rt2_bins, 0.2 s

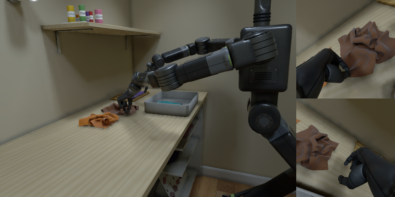R 665 -221 903, 1 10 -99, 100 -3 0, 20, tips 15 23 124, 15 71 126, 6 43 74, -10 40 66, -21 39 59. L 662 -1 827, 0 -11 -99, -100 -4 1, 0, tips 16 -41 125, 16 -55 126, 7 -45 63, -10 -42 56, -22 -42 51. Base. Camera 77 1053 1191, 38 -89 -24, -92 -39 -2

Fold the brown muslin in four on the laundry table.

0 128 128 128 128 128 128 203 128 128 128 128 128 128 128 128 128 128 128 128 128 128 128 119 143 133 128 128 128 255 128 128 128 128 128 128 128 128 128 128 128 128 128 128 128 128 128 128
